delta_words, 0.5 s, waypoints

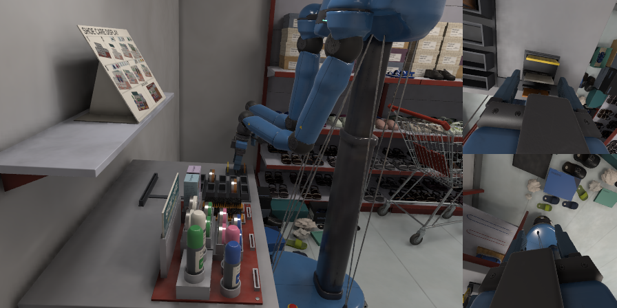R 132 575 1721, -1 100 0, 78 1 62, 59. L 54 553 1360, -15 99 0, 0 0 100, 78. Base. Camera 1421, 2 35 94, 100 -5 0

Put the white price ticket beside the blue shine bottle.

R right 0 L down 13 tipaway 0 close 22
